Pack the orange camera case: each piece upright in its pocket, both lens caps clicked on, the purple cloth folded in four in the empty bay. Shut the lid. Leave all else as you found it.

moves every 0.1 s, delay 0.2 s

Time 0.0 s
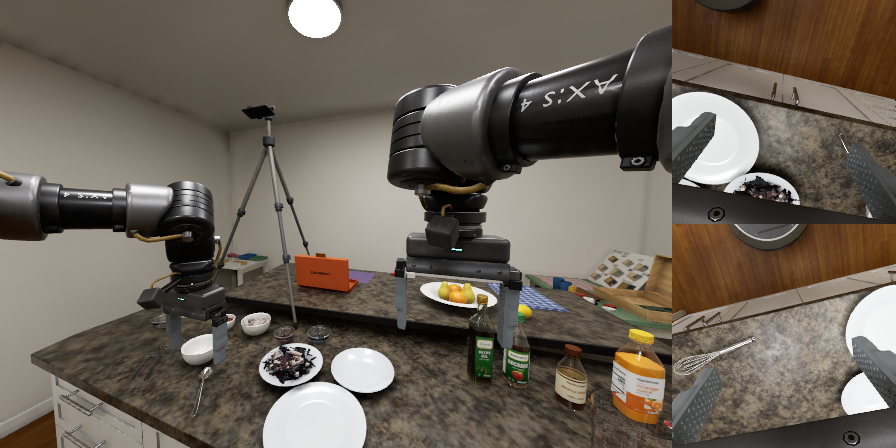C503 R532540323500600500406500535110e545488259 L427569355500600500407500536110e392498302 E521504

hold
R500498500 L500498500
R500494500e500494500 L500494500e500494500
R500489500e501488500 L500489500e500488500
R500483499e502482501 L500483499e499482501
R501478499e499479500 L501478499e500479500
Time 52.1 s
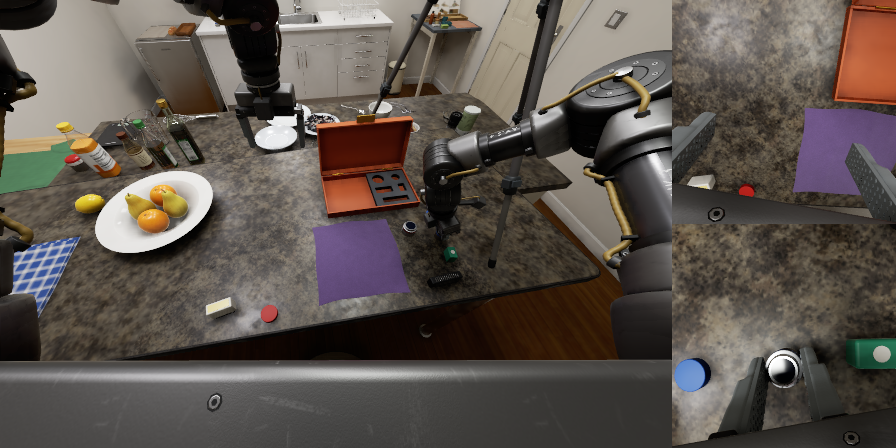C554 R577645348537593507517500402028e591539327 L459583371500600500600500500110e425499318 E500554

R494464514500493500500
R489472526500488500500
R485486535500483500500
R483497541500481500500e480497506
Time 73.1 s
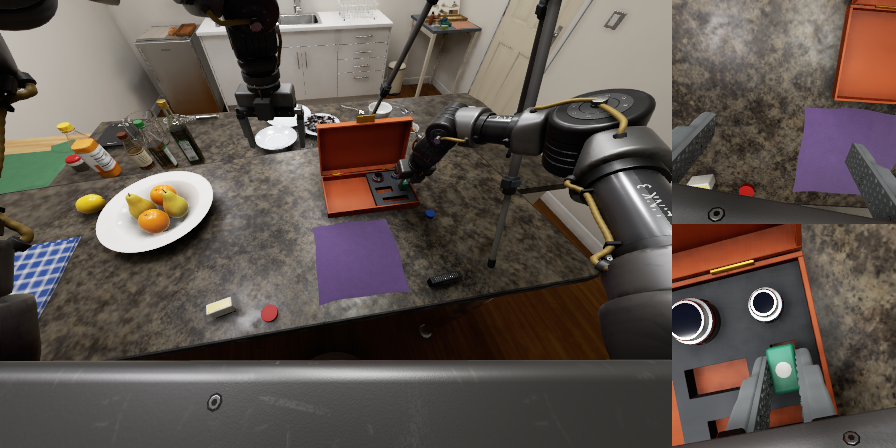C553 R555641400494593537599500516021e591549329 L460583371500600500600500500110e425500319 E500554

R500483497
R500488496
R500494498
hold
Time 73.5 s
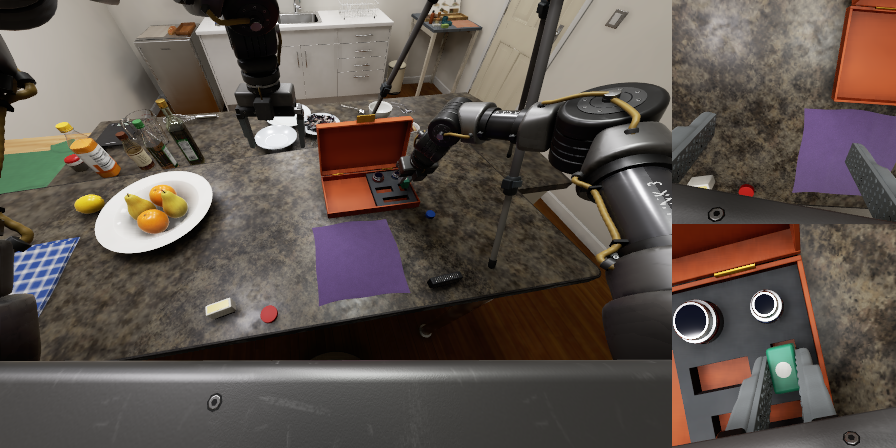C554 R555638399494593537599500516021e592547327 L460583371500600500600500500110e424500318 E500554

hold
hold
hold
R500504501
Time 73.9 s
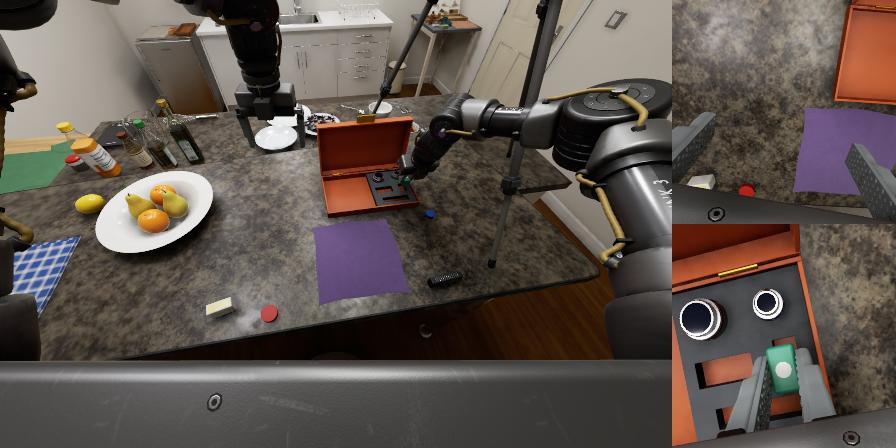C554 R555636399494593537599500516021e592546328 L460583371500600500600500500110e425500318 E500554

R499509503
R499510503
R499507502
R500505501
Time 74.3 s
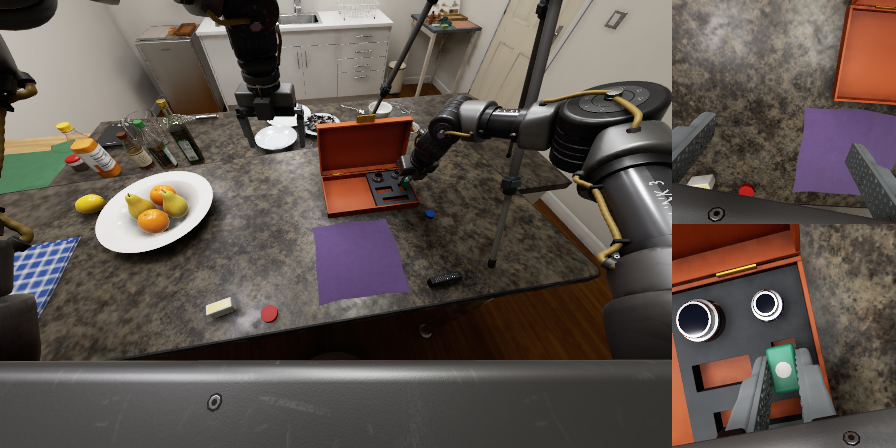C554 R555638399494593537599500516021e592547328 L460583371500600500600500500110e425500319 E500554

R500504500
R500504499
R500504499
R500504500
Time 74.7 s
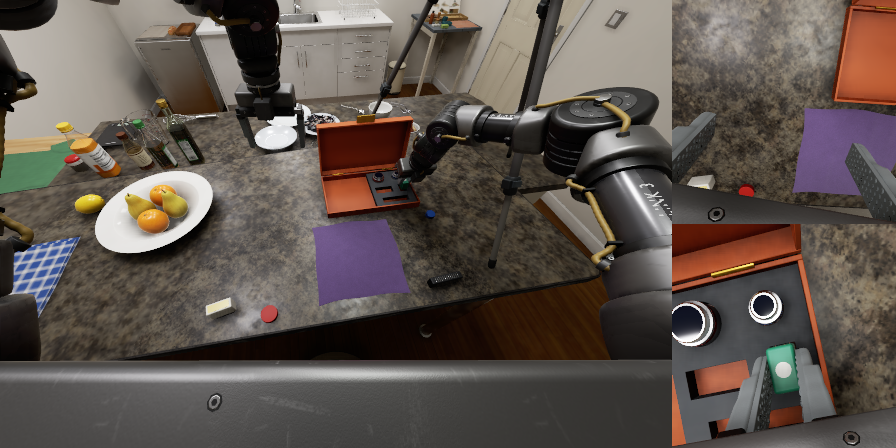C554 R555640400494593537599500516021e591549328 L460583371500600500600500500110e425500318 E500554

R500504500
R500503500
hold
hold
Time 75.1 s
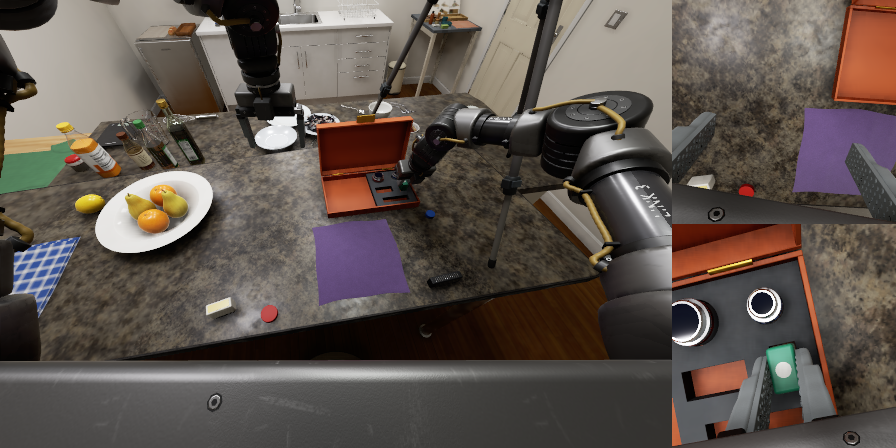C554 R555642400494593537599500516021e591550328 L460583371500600500600500500110e425500318 E500554

hold
hold
R500502500
R500504500
R500506500
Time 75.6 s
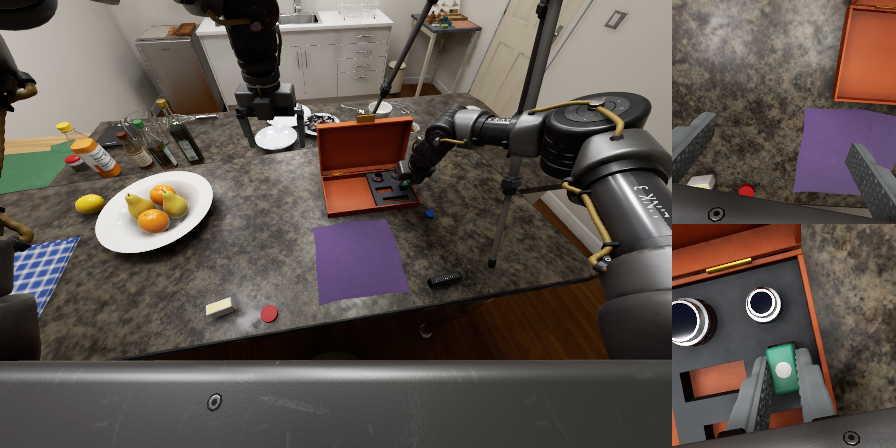C554 R555643400494593537599500516021e591551328 L460583371500600500600500500110e425500318 E500554

R500505499500500500510
R500503499500500500508
R500501500
hold
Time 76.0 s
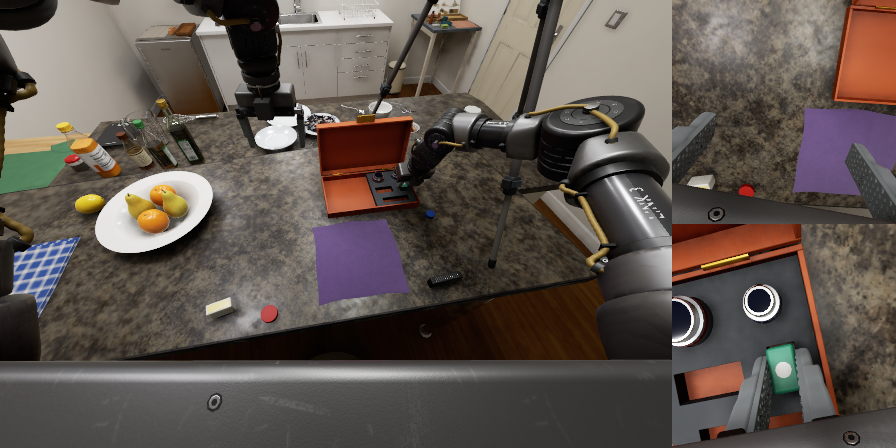C554 R555645400494593536599500516023e590552328 L460583371500600500600500500110e425500318 E500554

R500498500
R500491500
R500481499
R500474492500497500500
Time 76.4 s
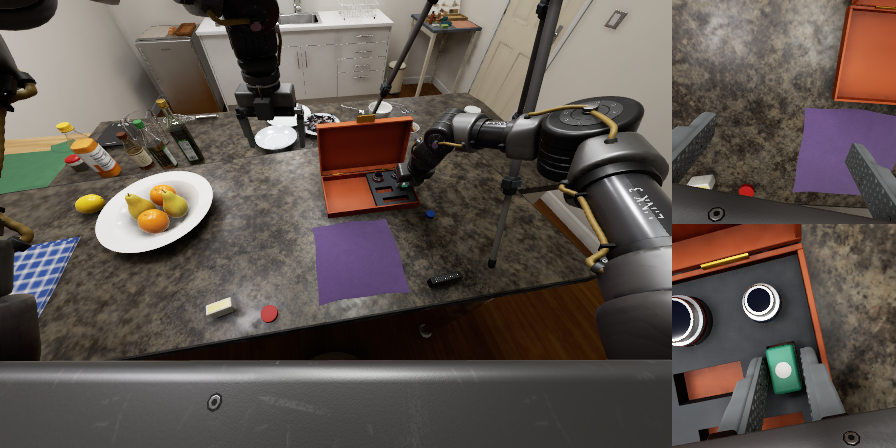C554 R555644400494593537599500516029e590552329 L460583371500600500600500500110e425500318 E500554

R501472484499492500500
R503480474498486499500e525478488
R505490466498482499511e527483487
R505498462498480499500
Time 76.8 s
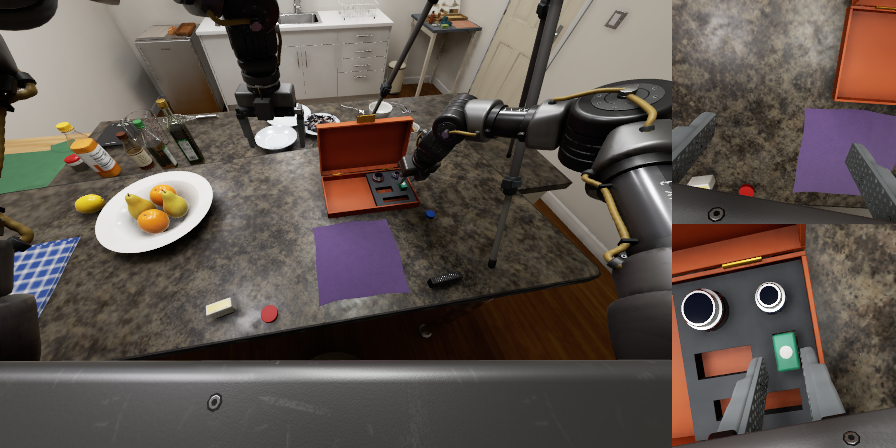C554 R555635396492593536597500523029e594546327 L460583371500600500600500500110e425500318 E500554

R505500462498480500500
R505501462498480499500
R505501462497480499500
R505500462497480499500
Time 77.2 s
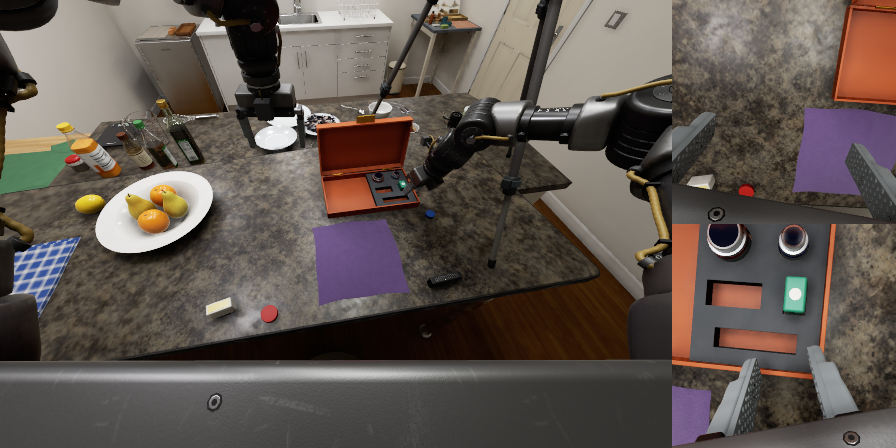C554 R557634381484594530588500548040e605541321 L460584371500600500600500500110e424500318 E500554

R505500462498480499500
R505500462498480499500
R505500462498480499500e517493486
R506500462498480498500e515493487
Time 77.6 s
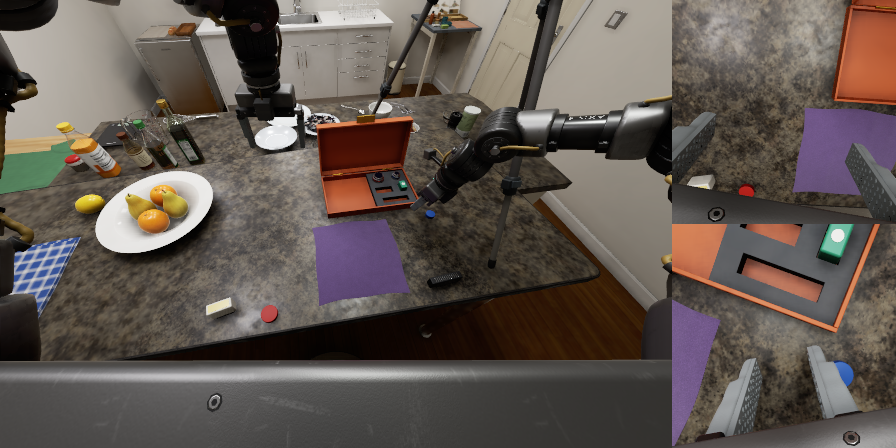C554 R559634366478595523571500570040e615539315 L460584371500600500600500500110e425500318 E500554

R506500461498480498500e516498486
R506500462499480498500e518505485
R506500462499480498500
R506500462499480498500
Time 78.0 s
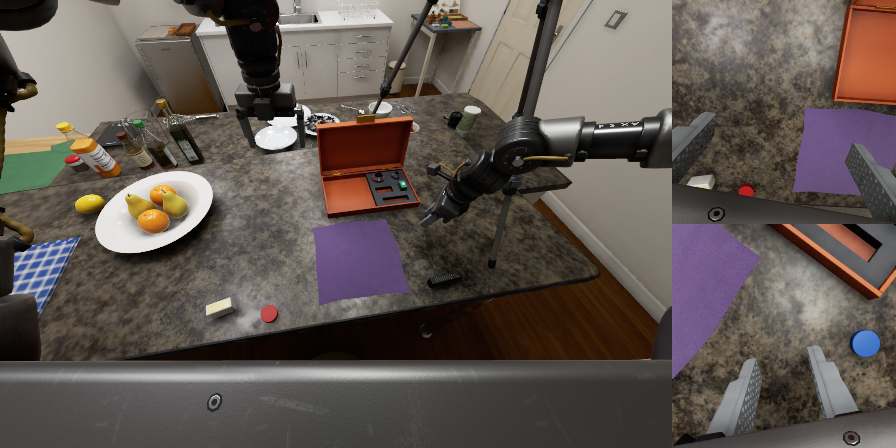C554 R562634351476596514549500587040e621537310 L460583371500600500600500500110e425499318 E500554

R506500462499480498500
R506500462499480498500
R506501462499480498500
R506501462499480498500e511508488
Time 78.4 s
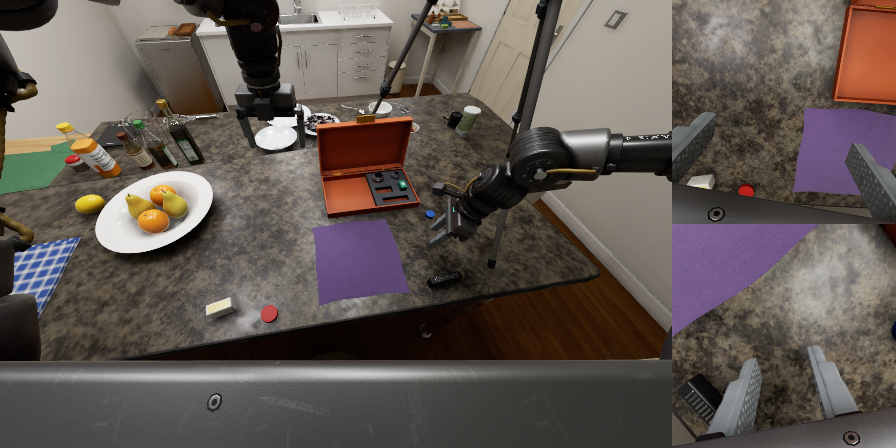C554 R564634336475597507523499597040e627538304 L460583371500600500600500500110e424500318 E500554

R507500463499480498500
R507500464499481498500
R506500467500483498500
R505500473500486498500
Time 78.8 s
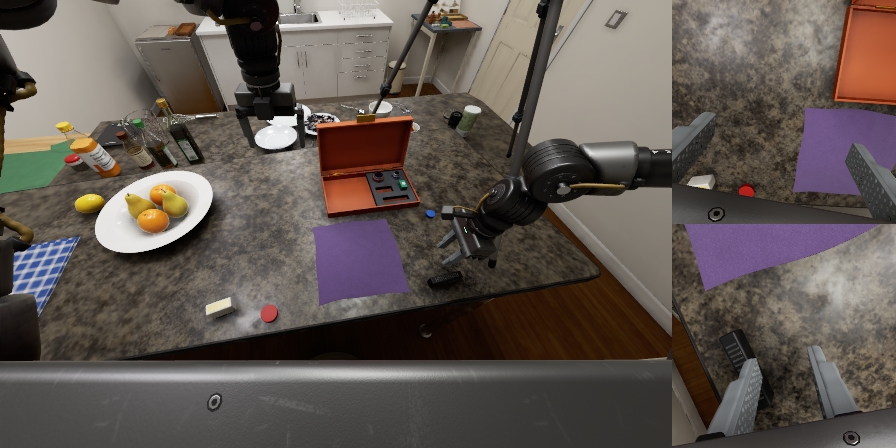C554 R567634321477597500496499600040e632539299 L460583371500600500600500500110e425499318 E500554

R503500482500490499500
R501500491
hold
hold
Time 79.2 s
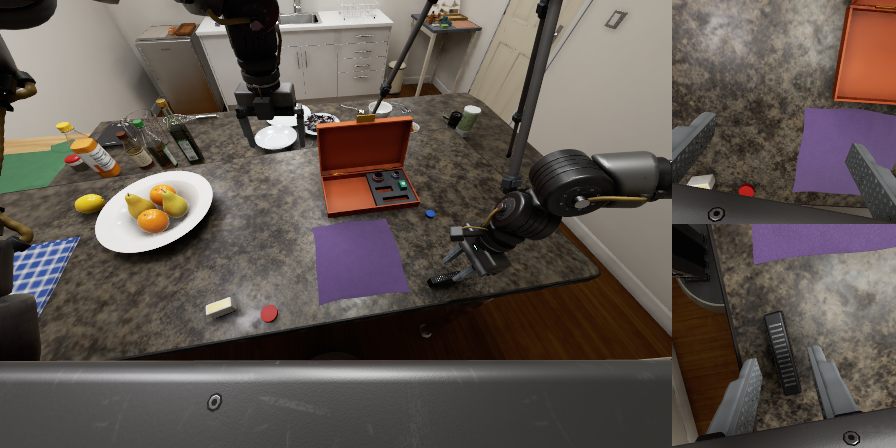C554 R568634312479598496479499598040e635540296 L460583371500600500600500500110e425499318 E500554

hold
R501507500499499499500
R501515500
R501523500
R501526500
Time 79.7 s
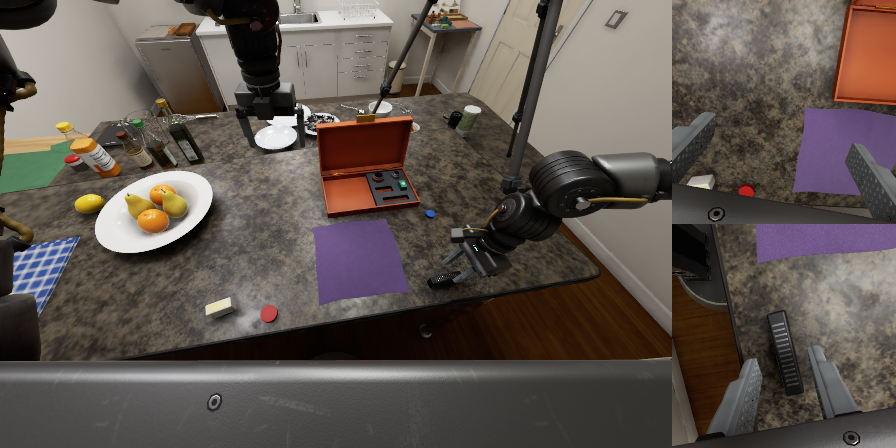C554 R568635311480598496478500598040e635540296 L460583371500600500600500500110e425499318 E500554

R501523500
R500516499
R500508500
hold
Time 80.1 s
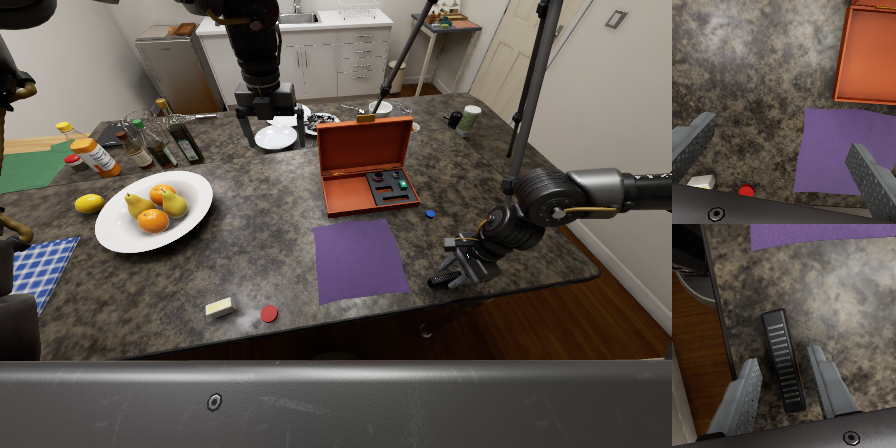C554 R569644311480598495477501597040e634546298 L460583371500600500600500500110e425499318 E500554

hold
R500499499500499500460
hold
R500500500
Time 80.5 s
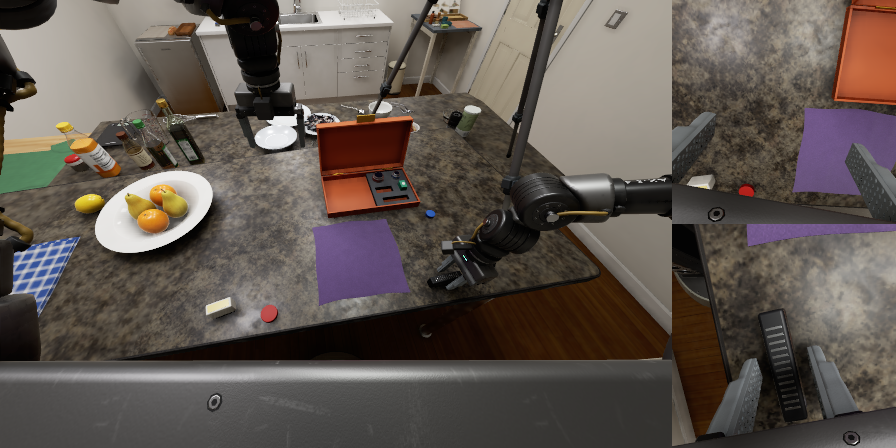C554 R569646311480598495477501597040e634548298 L460583371500600500600500500110e425499318 E500554

hold
hold
hold
R500498500
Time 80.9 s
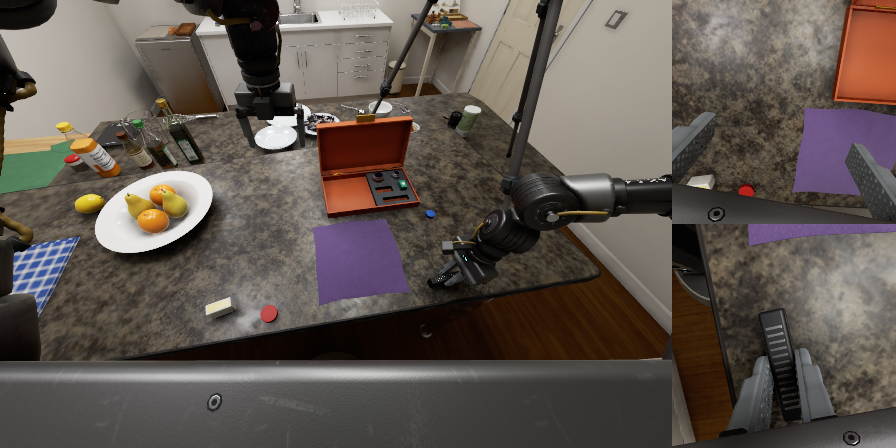C554 R569646311480598495477501597019e633548298 L460583371500600500600500500110e425499318 E500554

R500490500
R499480501
R497469508500501500500
R494464518
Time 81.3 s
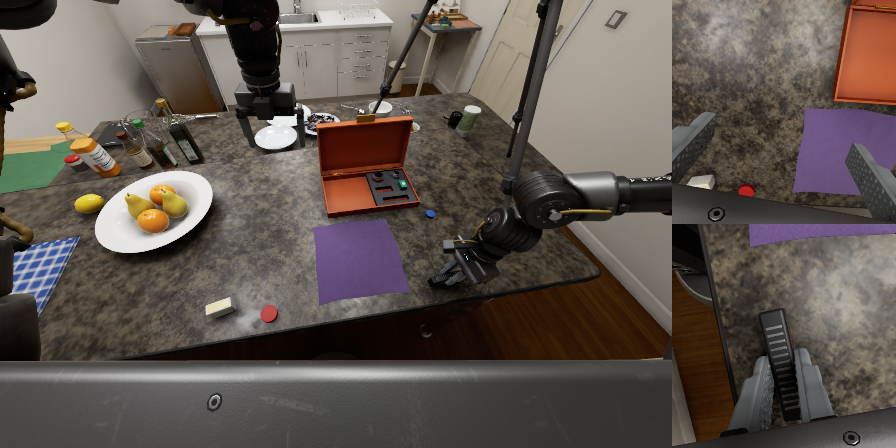C554 R569644311480598495477501597019e634547298 L460583371500600500600500500110e425499318 E500554

R489473534500501500500
R485487548500501500500
R483498557500501500500e471494530
R483500559500502500500e467495531
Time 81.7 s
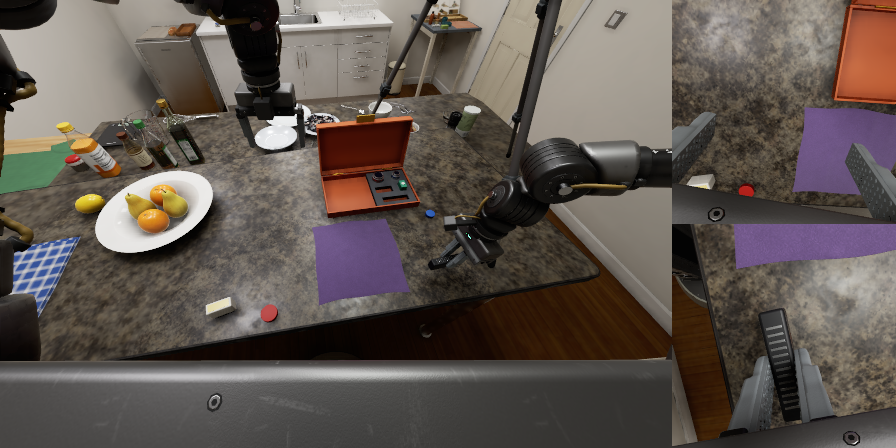C553 R566632321480598495478500598019e632540300 L460583371500600500600500500110e425499319 E500554

R484501558e467497529
R483500557501502500500
R483500557
R483500557501502500500
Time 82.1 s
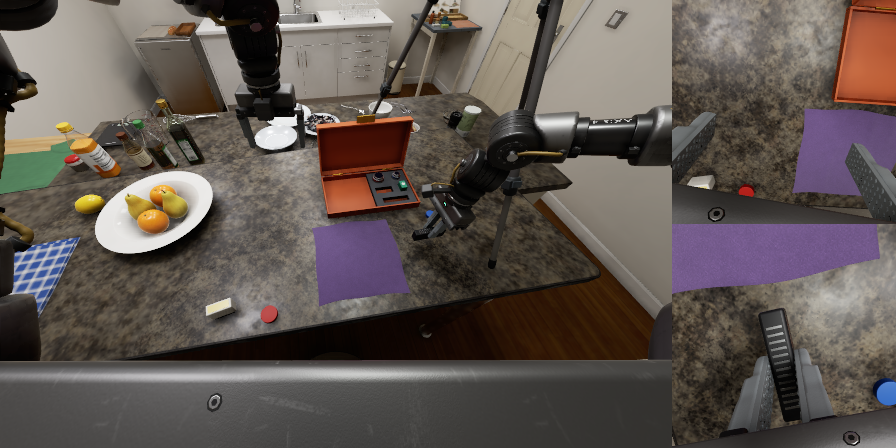C554 R560633343480598494480501598019e620538311 L460584371500600500600500500110e425500318 E500554

R484500558
R484501558501502500500
R484502556
R485505550501502499500
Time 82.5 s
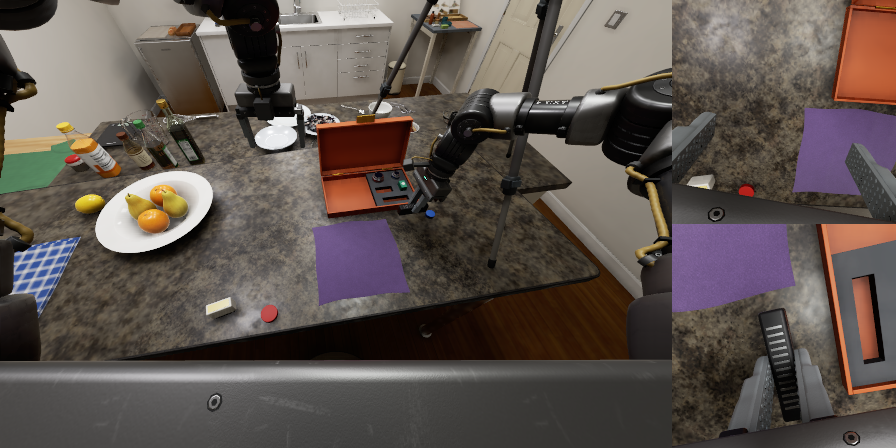C554 R553633366480598495482501598019e604539322 L460583371500600500600500500110e424500318 E500554

R490509536
R494512522
R499510509
hold
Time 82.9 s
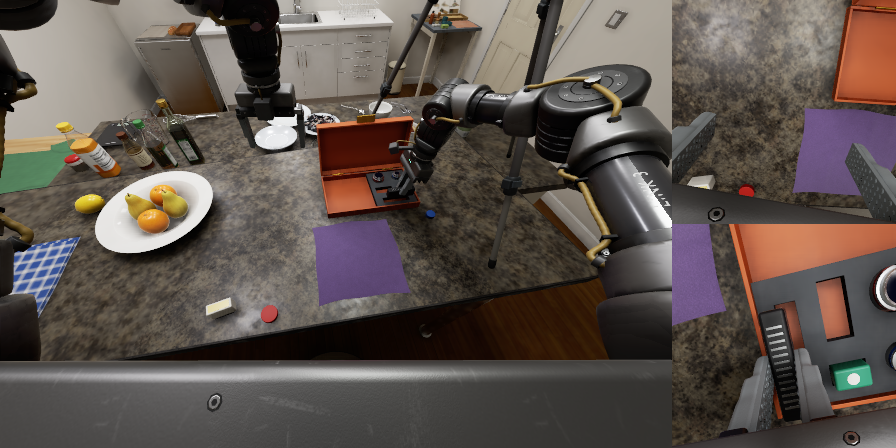C554 R548635383480598496484501599019e584543330 L460583371500600500600500500110e425500318 E500554

hold
hold
R499500499
R498502499
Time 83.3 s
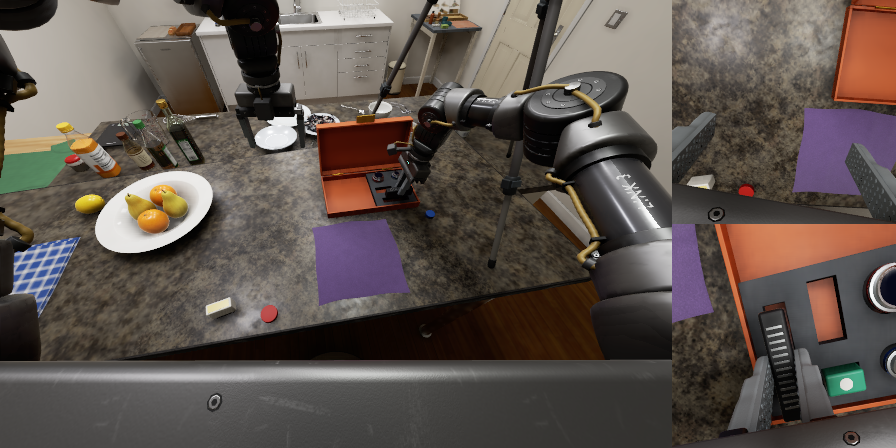C554 R548637385480598496484500599019e580546331 L460583371500600500600500500110e424500318 E500554

R497507498
R498509498
R499508498
R500505500
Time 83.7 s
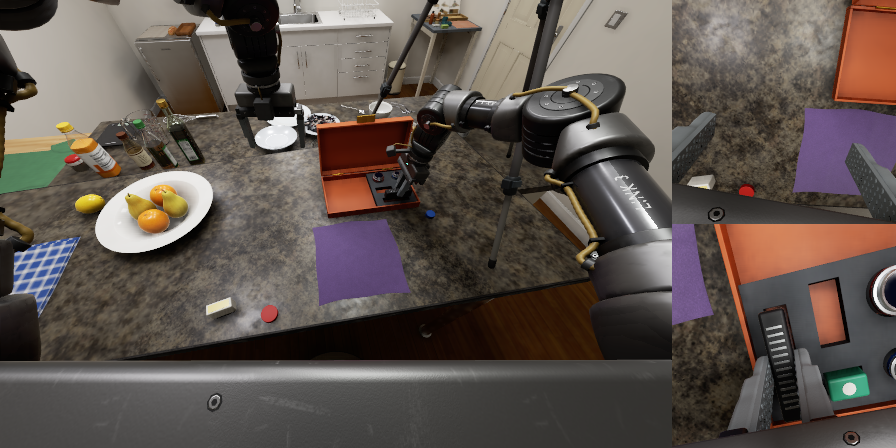C554 R547639384480598496484500599019e581546331 L460583371500600500600500500110e425500318 E500554

R500504500
R500504500
R500504499
R500504499
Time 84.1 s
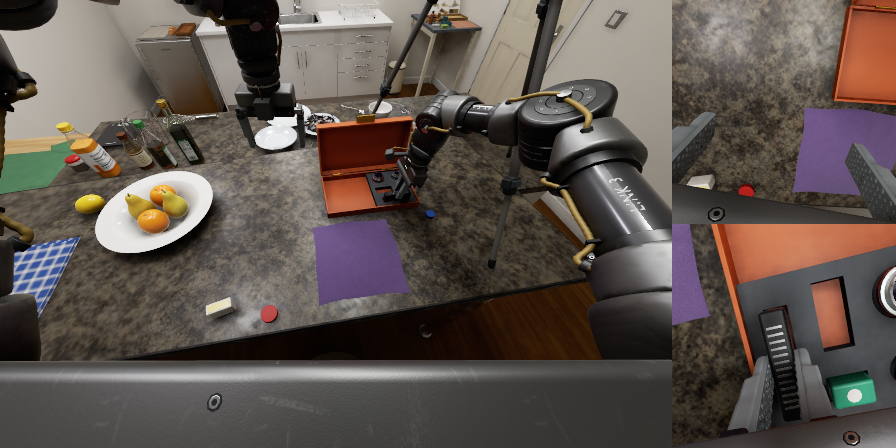C554 R547641384480598496484500599019e580548331 L460583371500600500600500500110e424500318 E500554

R500504500
R500503500
hold
hold
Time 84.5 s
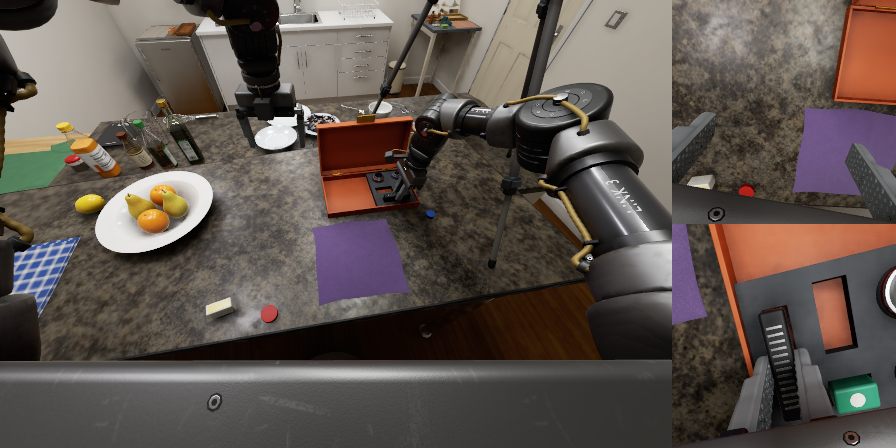C554 R547643384480598496484500599019e580549331 L460583371500600500600500500110e425500318 E500554

hold
R500502499
R500504499
R500506500
R500505500500500500510
R500503500500500500508
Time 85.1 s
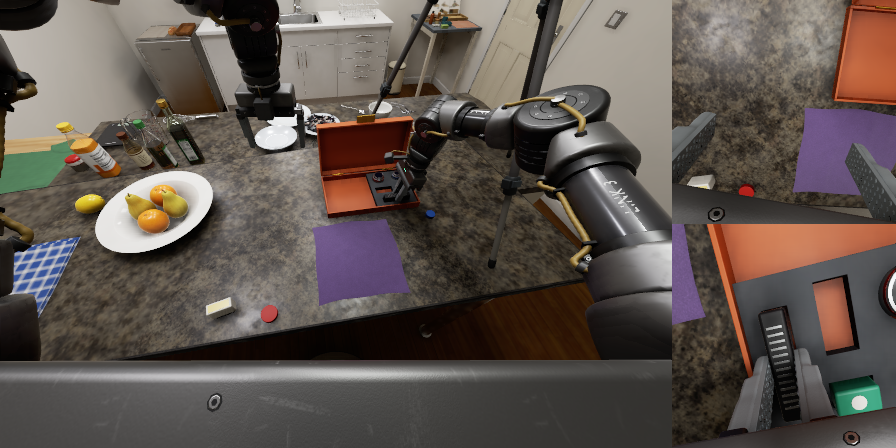C554 R547644384480598497484500599019e580550331 L460583371500600500600500500110e425500318 E500554

hold
hold
R500499500
R500491499
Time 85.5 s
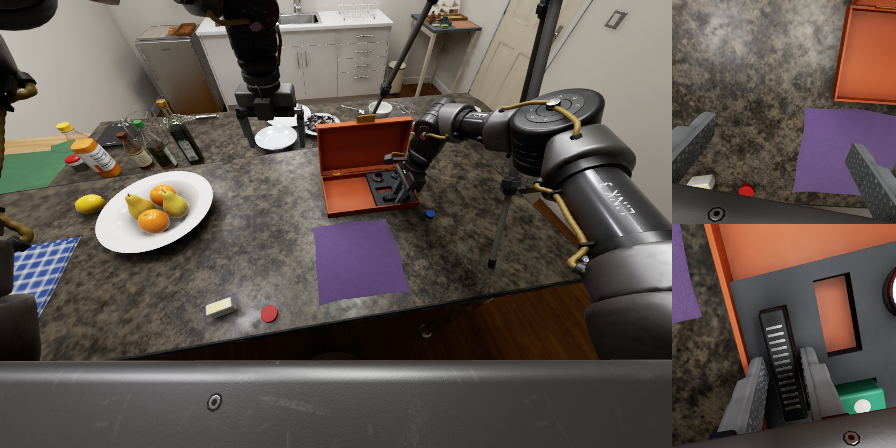C554 R547645384480598496484500599027e579551332 L460583371500600500600500500110e425500318 E500554

R499481499
R492472494500500501500
R484470488
R471479478499500502500
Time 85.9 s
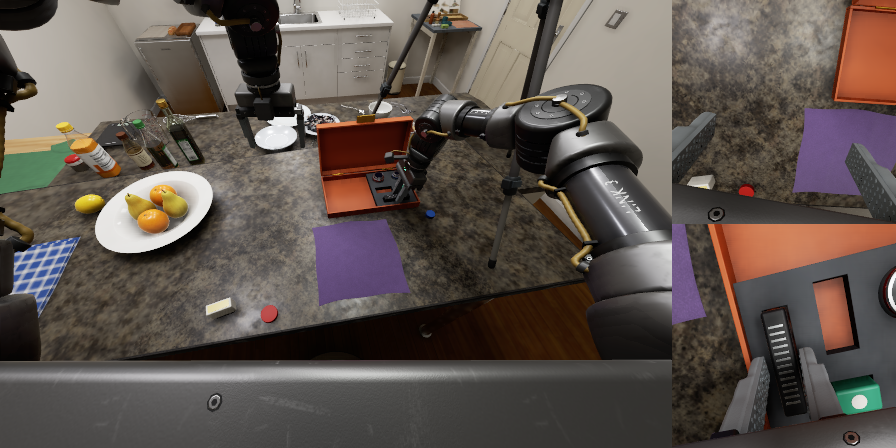C554 R547642384480598497484500599027e580549331 L460583371500600500600500500110e425500318 E500554

R460491470499499502519
R453497465499499502500
R451498464500499502500
R452499464500500503500
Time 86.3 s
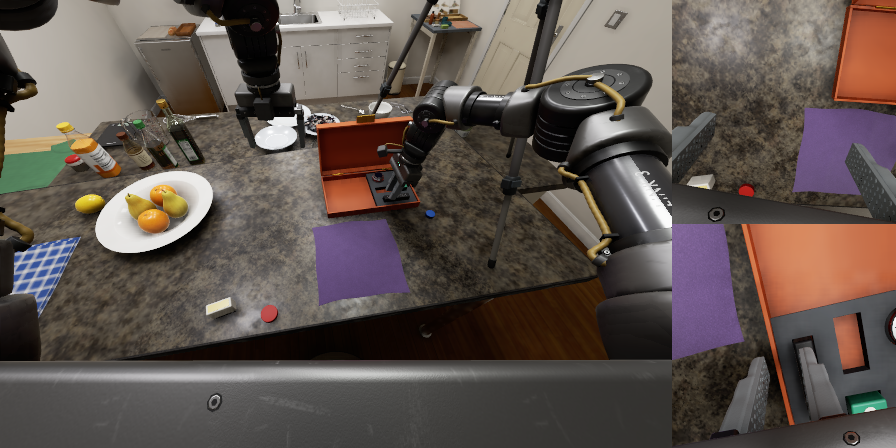C554 R537634377478597496483500599029e583543330 L460583371500600500600500500110e425500319 E500554

R452499464499500503500
R452498465
R452498465499499502500
R452499464500499503500
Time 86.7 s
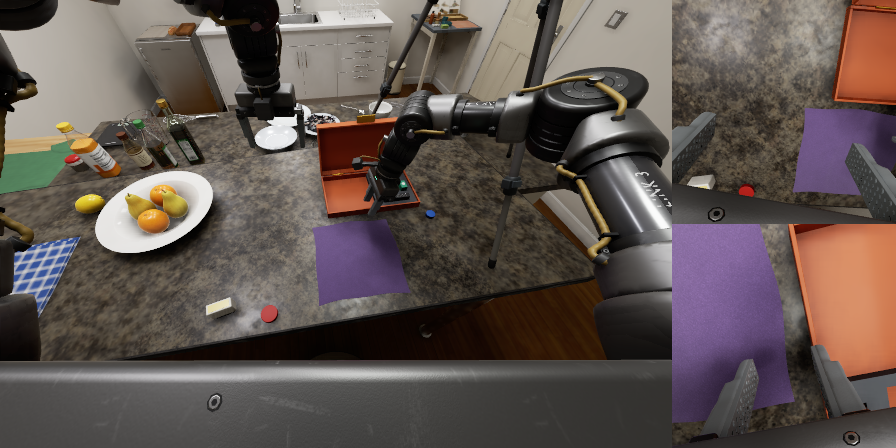C554 R518633362475597496483500599046e581544331 L460583371500600500600500500110e425500318 E500554

R453499465e476503504
R452499464499500503500e472501504
R452498464e469503504
R452499464499499503500e467506502
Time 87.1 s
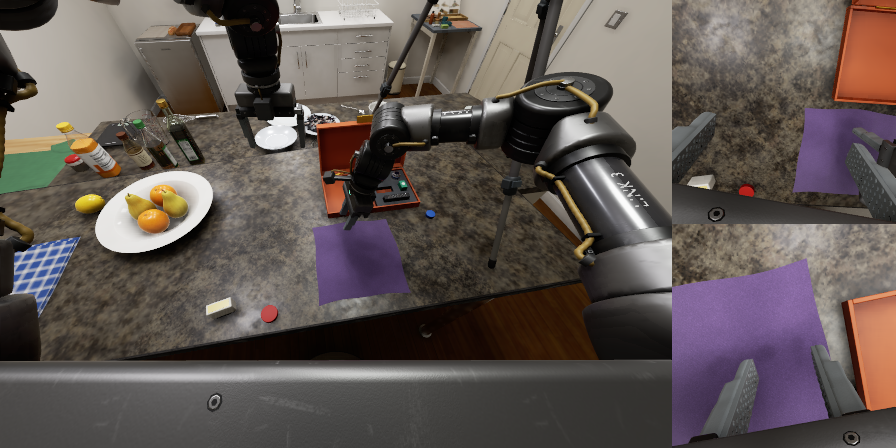C554 R499633349473596495482500598046e573546332 L460583371500600500600500500110e425500318 E500554

R452499465
R452498465500499503500
R453498465
R453498464500500503500
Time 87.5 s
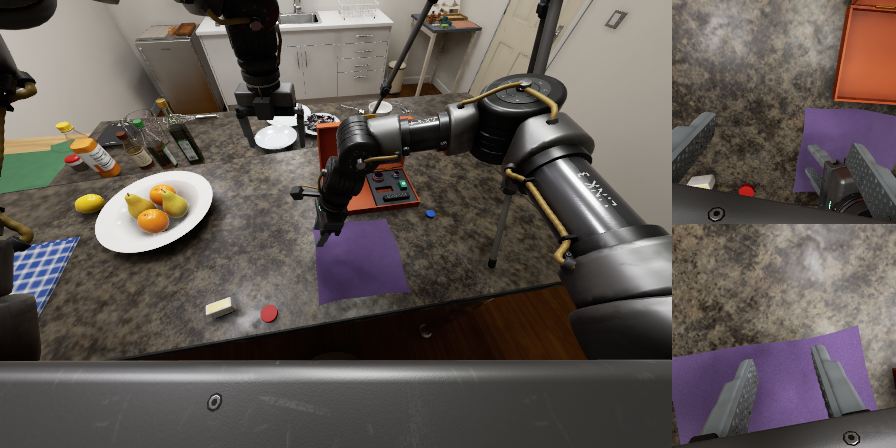C554 R480632335470595494482500598046e559547333 L460583371500600500600500500110e425499318 E500554

R452498464
R453499465499500502500
R452499465499499503500
R454499466
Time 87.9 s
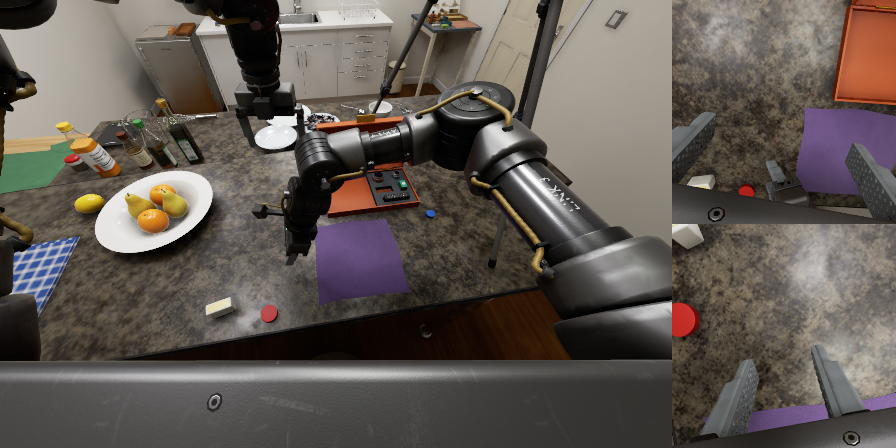C554 R461631321467594494481500598046e542549332 L460583371500600500600500500110e425499318 E500554

R457498468500500502500
R467498475500500502500
R478499483
R489500491
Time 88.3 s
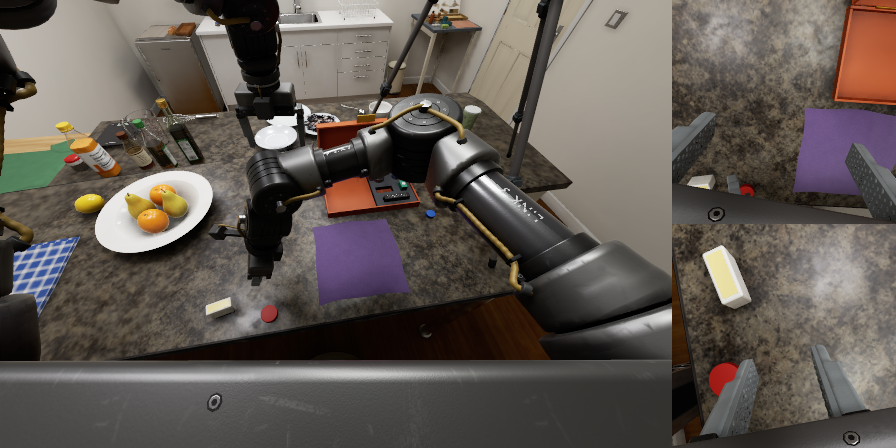C554 R443631307464593493481500598046e525551327 L460583371500600500600500500110e425499318 E500554

hold
hold
hold
hold
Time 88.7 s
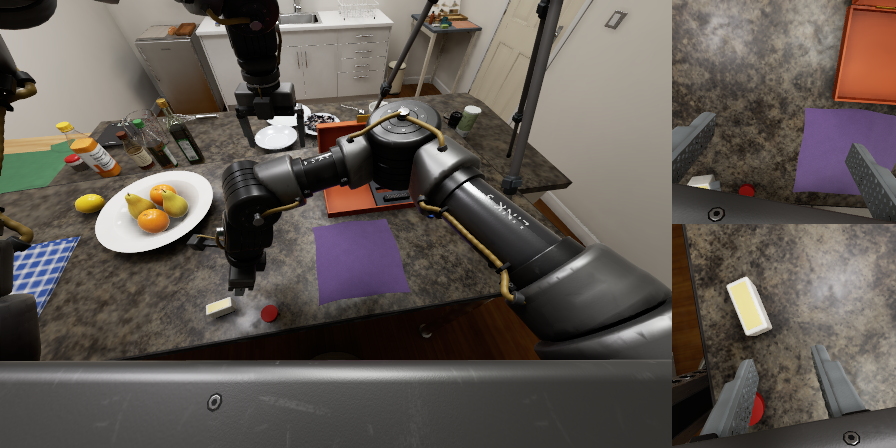C554 R437631303463593493481500598046e519551324 L460583371500600500600500500110e425499318 E500554

B500500505
B500500519
L499500500 B500500537
R498500499 L497500499 B500500549
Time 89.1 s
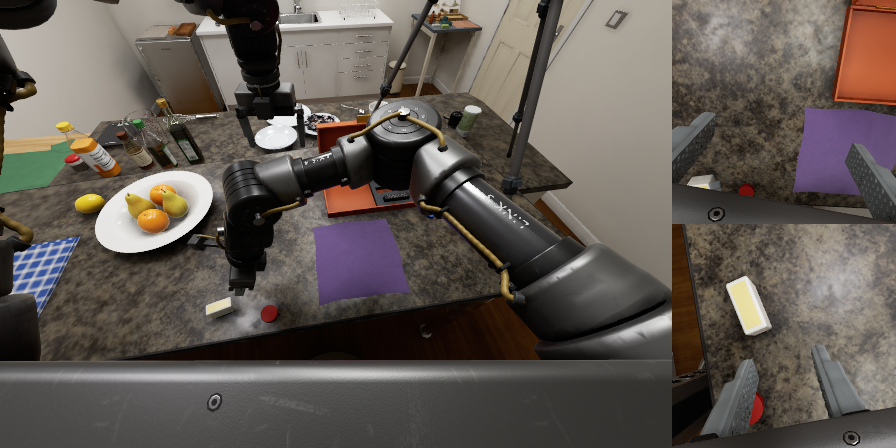C554 R437631303463593493481500598046e519551324 L460583371500600500600500500110e425499318 E500554

R496500499 L495500499 B500500551
B500500541
B500500524
L505499500
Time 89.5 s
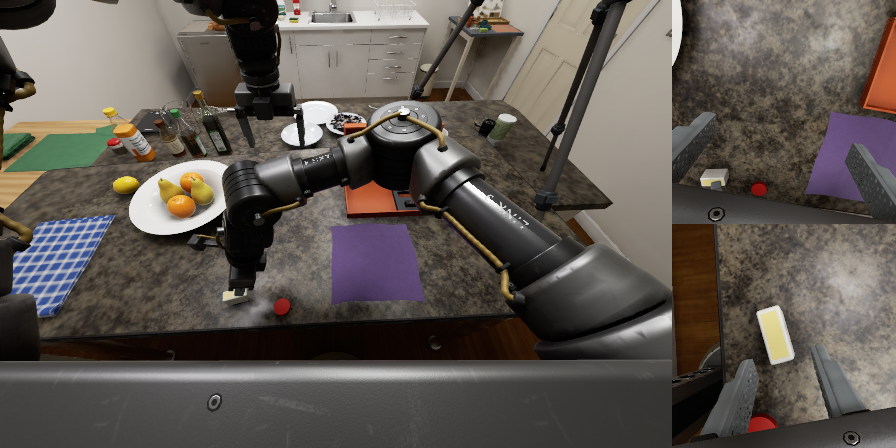C554 R436631302463593493481500598046e519551324 L459583371500600500600500500110e424499318 E500554

R506499501 L508499500
L506500501500500501500
L501500500
hold
